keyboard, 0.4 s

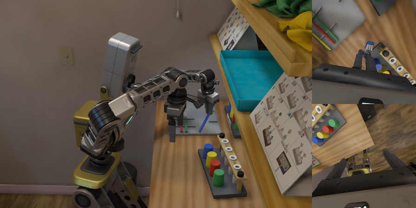R 72 701 1153, 0 100 0, -29 0 -96, 110. L 270 890 1649, 12 99 9, 61 0 -79, 11. Base. Camera 1932, 0 46 89, 100 1 0

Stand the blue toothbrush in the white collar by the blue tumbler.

L> d21 r33 s51 i6 e12 l11 x4
